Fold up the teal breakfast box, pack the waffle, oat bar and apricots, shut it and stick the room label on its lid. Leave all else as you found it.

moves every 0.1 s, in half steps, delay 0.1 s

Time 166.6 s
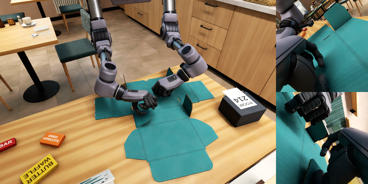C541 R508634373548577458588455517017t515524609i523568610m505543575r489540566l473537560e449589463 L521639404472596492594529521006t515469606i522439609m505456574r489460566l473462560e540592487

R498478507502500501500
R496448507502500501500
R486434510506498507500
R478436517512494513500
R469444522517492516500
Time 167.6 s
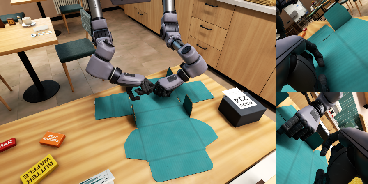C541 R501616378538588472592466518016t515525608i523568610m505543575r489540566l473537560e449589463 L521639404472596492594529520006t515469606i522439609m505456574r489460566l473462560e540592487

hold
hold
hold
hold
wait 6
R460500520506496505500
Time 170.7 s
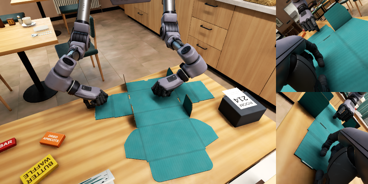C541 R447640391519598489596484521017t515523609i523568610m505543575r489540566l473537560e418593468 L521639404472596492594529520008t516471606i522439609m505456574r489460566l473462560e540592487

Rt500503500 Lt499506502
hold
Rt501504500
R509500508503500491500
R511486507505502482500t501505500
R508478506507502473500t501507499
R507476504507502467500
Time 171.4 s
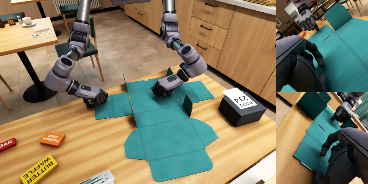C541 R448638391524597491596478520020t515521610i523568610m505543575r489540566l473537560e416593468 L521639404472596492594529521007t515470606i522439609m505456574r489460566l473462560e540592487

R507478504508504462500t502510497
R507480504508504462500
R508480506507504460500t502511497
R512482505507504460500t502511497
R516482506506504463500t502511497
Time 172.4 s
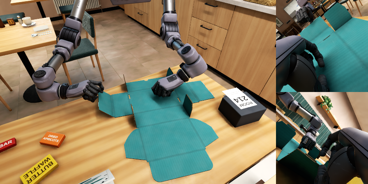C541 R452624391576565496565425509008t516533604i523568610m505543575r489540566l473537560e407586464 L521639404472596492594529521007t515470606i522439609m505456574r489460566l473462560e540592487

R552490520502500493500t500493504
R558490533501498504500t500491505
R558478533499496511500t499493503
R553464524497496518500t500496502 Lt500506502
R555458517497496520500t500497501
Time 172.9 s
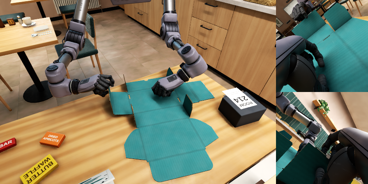C541 R465619396577563498563423510015t516526609i523568610m505544575r489540566l473537560e410593471 L521639404472596492594529520006t515470606i522439609m505456574r489460566l473462560e540592487

R559460518497496518500
R563468517498496513500
R563476517498498513500t500501500
R568484518498498513500
R570492519498496515500t500501500
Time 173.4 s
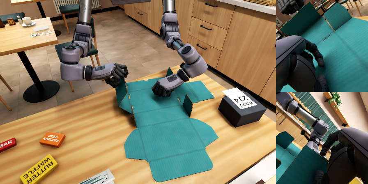C541 R480610400566575498574435514018t516523609i523568610m505544575r489540566l473537560e420598474 L521639404472596492594529520006t515469606i522439609m505456574r489460566l473462560e540592487

R568502519498496513500t500501499
R568508518497498511500t500501499
R550510514498498509500t500501499
hold
R481498499499500498500t500501500
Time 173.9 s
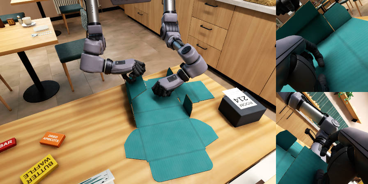C541 R498610404558582498581444517016t515525608i523568610m505543575r489540566l473537560e438599475 L521639404472596492594529520006t515469605i522439609m505456574r489460566l473462560e540592487

R443492492502502491500
R421488488503504489500
R413488486503502489500 Lt501507503
R416494485503500491500
R414500486502500493500
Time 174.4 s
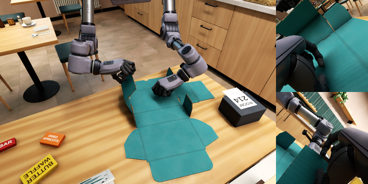C541 R484607401562578498577439515015t516526608i523568610m505543575r489540566l473537560e424598473 L521639404472596492594529520006t515469606i522439609m505456574r489460566l473462560e540592487

R415506488501500496500
R417510487499498498500
R419504486499498504500
R419494486499498511500
R441492490500498513500
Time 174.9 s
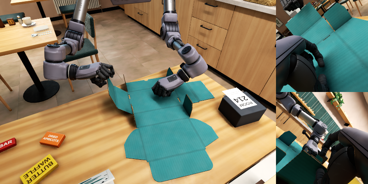C541 R462608396564577499576437516015t516526608i523568610m505543575r489540566l473537560e407591470 L521639404472596492594529520006t516469606i522439609m505456574r489460566l473462560e540592487

R477496499500500506500
hold
Lt500506502
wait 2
R499502504
hold
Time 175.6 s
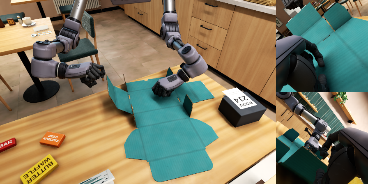C541 R454606395560580498579441516015t516526608i523568610m505543575r489540566l473537560e403588468 L521639404472596492594529520006t515469606i522439609m505456574r489460566l473462560e540592487

Lt500506502
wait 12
R504502505501498504500 L500522513
R527500521505494517500 L495506510504498505500
R551498539510490533500 L487488506506496507500
R566506560511490536500 L474488495509492508500t502504501
R568518569507492531500 L459492483510486505500t501498500
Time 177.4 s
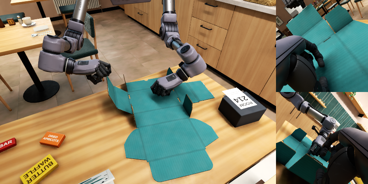C541 R461607401546588505587453518015t515526608i523568610m505543575r489540566l473537560e408591468 L519638405471596495593529523011t515474608i522439609m505456574r489460566l473462560e539592488

R562532576502496522500 L452500479509484503500t500494500
R556540584499498517500 L453506481509484503500t500494500
R555544588498500515500 L472514490507490502500
R552542578498500513500t500501500i500498500 L491520497
R534546546i500498499m500500499r500500499 L500522500
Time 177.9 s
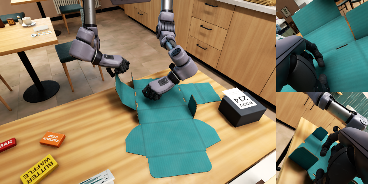C541 R476616422529596506593470520015t515526608i523568610m505543575r489540566l473537560e427604483 L509639401469595499589529536005t516468608i522439609m505456574r489460566l473462560e533589485

R511550517t501506498i500494497m500500497r500501498l500501498 L499530502
R496552501t500502500i500497500m500500499r500501500l500501500 L495530504t497501501
R496550499t500499500i500499500m500500501 Lt495502502
R498532501t500504499i500496499m500500499r500500499l500500499 Lt493501502
Rt501511496i499487495m500500497r500500497l500500497 L496528507499502504500t493501502
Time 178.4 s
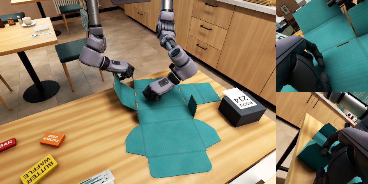C541 R480626426529596506593471521013t516528608i523568609m505543574r489541566l473538559e434607492 L510639400471596499589527537004t520467608i522439609m505456574r489460566l473462560e533589484

R493522504t502515494i499481493 Lt492501502
Rm500500497r500500497l500500498 Lt491501502
Rt500506498i499490498m500500497r500500497l500500498
Rt500504500i500496502m500500497l500500498 Lt491501501
Rt500501501i500499504m500500497r500500497l500500498 Lt491500500
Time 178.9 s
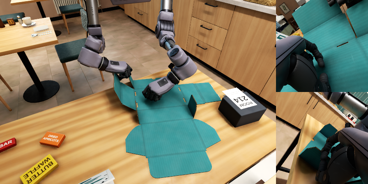C541 R478627426529595506593470521000t517541603i522553602m505544568r489541561l473538555e432607492 L510639400472596499589526537005t518468609i522439609m505456574r489460566l473462560e533589484

Rt499498502i500501505m500500497l500501498 Lt490500500
Rt499495503i500504506m500500497r500501497l500501498
Rt499496503i500504506l500501498
Rt500500501i500502505m500501500r500501500l500501500 Lt491500500
Rt501508497i500497502m500501501l500500501 Lt491500501
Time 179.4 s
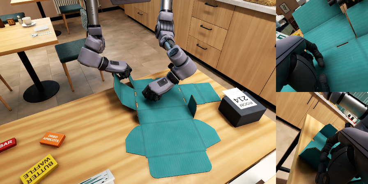C541 R478627426529595506593470521000t516537607i521551604m505544564r488541557l472539552e432607492 L509639400472596499589526538005t516468608i522439609m505456574r489460566l473462560e532589485

Rt502514493i499492498l500500501 Lt491500501
Rt502512495i500495500m500501498r500501498l500501498
Rt501507498i500499503l500501498
Rt500502500i500503504m500500497r500501498l500501498 Lt495502501
Rt500500501i500504504m500500498r500501499 Lt497503502
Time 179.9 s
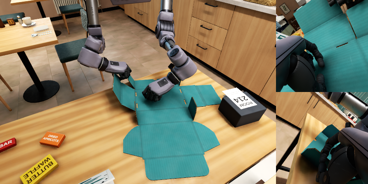C541 R478627426528596506593471521000t516538607i521549604m505545563r488543556l472540551e432607492 L509639399472596498589526537003t511466608i522439609m505456574r489460566l473462560e532589484

Rt500501500i500504504m500499501r500500501l500499501 Lt498503502
Rm500499504r500499503l500499502 Lt499503502
Rr500498503l500499503 Lt500503502
Rm500500503r500499503l500499502 Lt500503502
Rm500500502l500499502 Lt501503502
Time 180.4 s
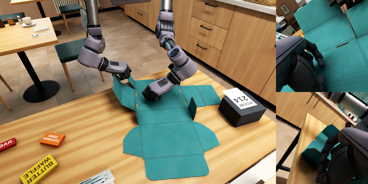C541 R478627426528596506593471521000t515537608i521549604m505544566r488542559l472539553e432607492 L509639399472596498589527537004t512467608i522439609m505456574r489460566l473462560e533589484

Rr500500501
Rm500500501 Lt501503502
Lt502503502
hold
hold
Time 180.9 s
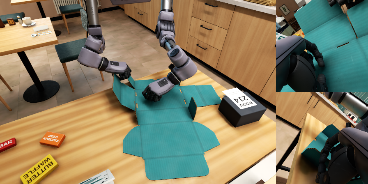C541 R478627426528596506593471521000t515537608i521549604m505544568r488542560l473539555e432607492 L509639399472596498589527536004t513467608i522439609m505456574r489460566l473462560e533588484

Lt502503502
hold
Lt503503502
hold
L499528517
Lt503503502
hold
hold
Lt504503502
hold
hold
hold
Lt504503502
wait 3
Lt505503502
hold
hold
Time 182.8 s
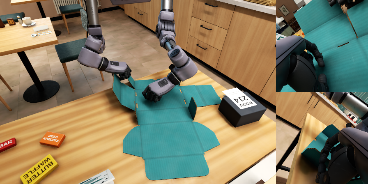C541 R478627426528596506593471521000t515537608i521549604m505544568r488542560l473539555e432607492 L509639398472596498590527535005t515468608i522439609m505456574r489460566l473462560e533588483

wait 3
R506518500
R511508486
R514496471
R516490462
R511490459t501505498i500500502m500500501r500499501
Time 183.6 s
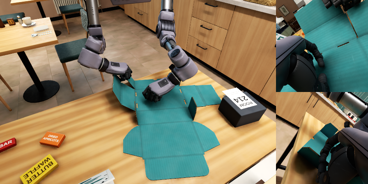C541 R480626422528596506594471521000t515538608i521550606m505544568r488542560l473539555e434606488 L510639398472596498590527535004t516467608i522439609m505456574r489460566l473462560e533588483

R509494453t500510495i500494498 Lt504504501
R512498449t500516491i499489493m500500498r500500499l500501499
R514506450i499489493m500500497r500501497l500501498
R514514454
R512526457t499514493m500500497r500501497l500501498
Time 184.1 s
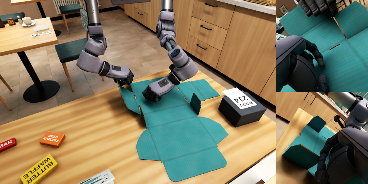C541 R482624410527596506594472520000t519540607i521550607m505544566r488541559l472539554e438601477 L510639398472596498590527535005t516468608i522439609m505456574r489460566l473462560e533588483

R513538459l500501498
R511552467m500501498r500501498 Lt504500501
R508560483
R503528491t502513493i499488492 Lt502500501
Rt502513493 Lt503501501
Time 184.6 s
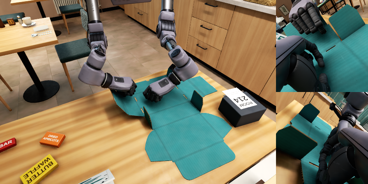C541 R485632399527596507594472520000t516542606i521551608m505545563r488543556l472540551e441594467 L510639398472596498590527536004t516467608i522439609m505456574r489460566l473462560e533588483

Ri499487492
R496504507
hold
R495502506t502514492i499487491 L495502506500500500500t502500501
Rt502513492i499488491
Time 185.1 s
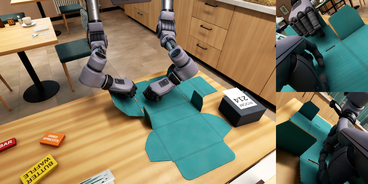C541 R485632398527596506594472520000t516542607i521550608m505545563r488543556l472540551e441593467 L510639398472596498590527535004t516468608i522439609m505456574r489460566l473462560e533588483

hold
R502500499t502512492i499489491 Lt499500500
Lt498500500
Rt501509494i499492494m500501498r500501499l500501499
Rt500504497i500497497m500501497r500501498l500501498 L504502501t497501500
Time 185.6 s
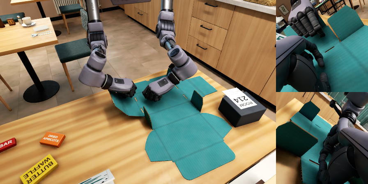C541 R485632399527596506594472520000t516542607i521550608m505545563r488543556l472540551e441593467 L510639399472596499590526535004t518467608i522439609m505456574r489460566l473462560e533588483

Rt499498500i500502500r500501498 L516494504498498499500
R502494501500496500500t499496500i500503501m500500499r500500499 L527488507493496496500t498501500
R513464515501486496500t500492501i501507502m500499503r500499503l500499502 L535494513490494495500
R519438530502476491500t500487502i501513502m500498510r500497507l501496506 L535504513490494495500
R511444551503476491500t500485503i501516502m500498511r501497511l501497508 L523514508494496495500t501500500
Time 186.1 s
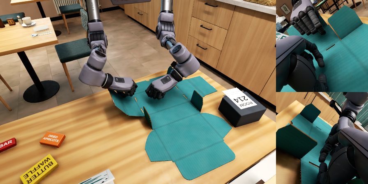C541 R486629400528596507593471524000t514538607i522554609m505546561r488543554l472541550e442593467 L515638400475597493589526537005t515468608i522439609m505456574r489460566l473462560e534592488

R498466570504484493500t500489501i501511500m500500506l500499505 L509522502
R483486584505492494500t500495500m500500505r500500505l500500505 L500526500
R478504582t501501499i500499500r500500502 L499528502
R484522553501498502500
R493534519500498506500t501501500i500499500m500500501 L495528506t497502502
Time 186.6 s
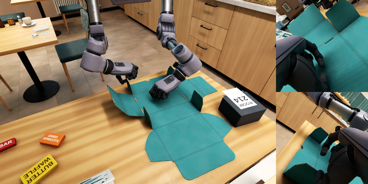C541 R485621418532594512587466535018t515524609i523569610m505544573r489540566l473538559e439600478 L518640400478597490589524538003t517466607i522439609m505456574r489460566l473462560e534593489

R499538502498500509500t500504500i500497500
R498534501497500509500t500501500i500498499
R499520502498500507500t501507498i500492497m500500498r500500498l500500498 Lt496503502
Rt500501500i500498500m500500501r500500501l500499500 Lt496504503
Rt500501500i500499500m500500501r500500501 Lt495504503
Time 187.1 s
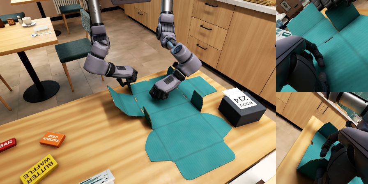C541 R484629420526596510589472536012t515527608i522564609m505544574r489540564l473538559e441602481 L518640400480597491589522539003t517466607i522439609m505456574r489460566l473462560e534593489

Rt501505498i500497499m500500498r500500499l500500498
Rt501511496i499491495r500500497 Lt495504503
Rt502514494i499488494m500500497r500500497 Lt494505504
Rt502514494m500500497r500500497l500500498
Rt502518493i499493498m500500497r500500497l500500498 Lt494505504
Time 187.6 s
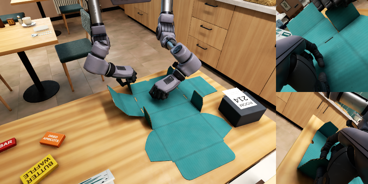C541 R484629420525596510589473536005t515529608i522554604m505545572r489541562l473538557e442602481 L518640400479597491589523539003t517466607i522439609m505456574r489460566l473462560e534593489

Rt502518493i499495499m500500497l500500498
Rt502518493m500500497r500501497l500500498 Lt494506504
Ri500498500m500500497l500501498
R506498500499502498500r500501498l500501498 Lt493506505
R518486491501510498500m500500497r500501498l500501498
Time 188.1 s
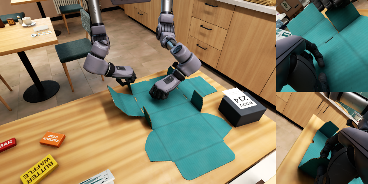C541 R484629420525596510589473536001t515532608i521548603m505547570r488542558l473538554e442602481 L518640400479597491589523539004t516467607i522439609m505456574r489460566l473462560e534593489

R531474478501518498500m500500497
R536474466499522496500r500501499l500501499
R534482459499518496500t501517491m500499498 Lt495507506
R522496454499510498500t502516493i499487492m500499498l500501499 Lt497508506
R516506449i499485490 Lt498509506
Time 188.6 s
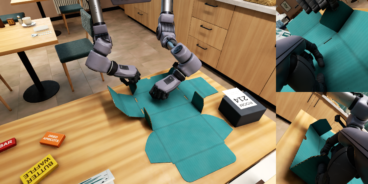C541 R490625413526596507593473523000t516536607i521553607m505548567r488543556l472539551e445600479 L518640400479597490589523539002t512465607i522439609m505456574r489460566l473462560e534593489

R512518450t501512497 Lt499510507
R510532457i499484489m500499498 Lt499510507
R508544464 Lt499510507
R504548472 Lt499511507
R497540490t502513495i499487493m500498499
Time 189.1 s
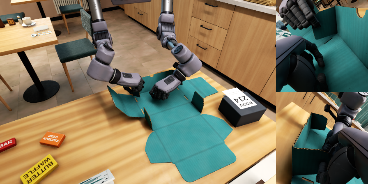C541 R494628400527596506593472522000t516539605i521553608m505547564r488543556l472540551e448592467 L519640400479597490589524538003t515466608i522439609m505456574r489460566l473462560e534593489

R493528506500502500500
hold
Lt497511506
hold
R492522515 L491528513t497512506 B500498502
R490522515500502500500 L489528514501502504500t497512507 B500496506
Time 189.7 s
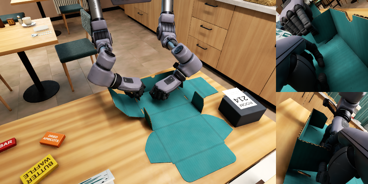C541 R494630396527596506594473521000t516539606i521553608m505547563r488543556l472540551e448590465 L518640399478597490589524538004t516467608i522439609m505456574r489460566l473462560e534593489

R486522517500504500500 L485528513501504504500 B500493510
R484522517500506500500 L485528513501506504500 B501491514
R480522518500508500500 L483530513501508504500t498512507 B501489516
R480522518499508498500 L483530511501510504500 B501487519
R481520520499508498500 L481530512501510504500t497513507 B501485520
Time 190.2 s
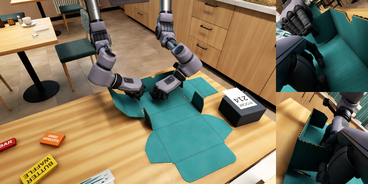C541 R495630396526596506594473521000t516539606i521553608m505547563r488543556l472540551e446592464 L518639399478597490589524538004t516467608i522439609m505456574r489460566l473462560e532592488

R479520521500508500500 L481530512501508502500 B501485521
R478522519500510500500 L479530513501508504500 B501485521
R478522519499510498500 L479530513501510504500 B501485521
R480520518499508498500 L481530512501510504500 B501486519
R480520518500506500500 L481530514501508504500t496513506 B501488517
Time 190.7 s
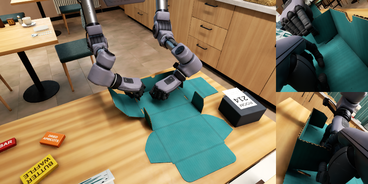C541 R494630396527596506594473521000t516539606i521553608m505546563r488543556l472540551e441596463 L518639399478597490589524538004t516467608i522439609m505456574r489460566l473462560e528589487

R484520517500506500500 L483530513501506504500 B500490515
R486520517 L485530513 B500493511
R489520518499502498500 L489530514501504504500 B500495508
Lt497513507
hold
